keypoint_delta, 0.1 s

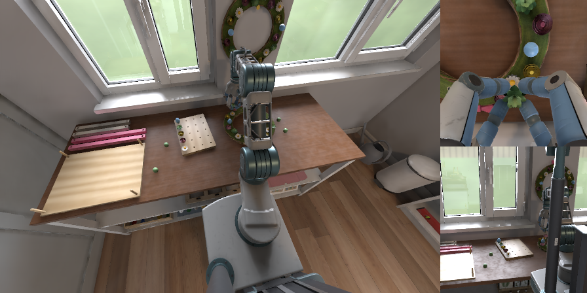R 82 589 711, 0 100 0, -82 0 57, 26, tips 0 -20 157, 22 0 157, 0 24 157, -23 0 157. Base. Camera 1490, 0 82 57, 100 0 0

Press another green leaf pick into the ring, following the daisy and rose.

R535504537488500510512500495t500524487i467500480m500464477r533500480 B500500500
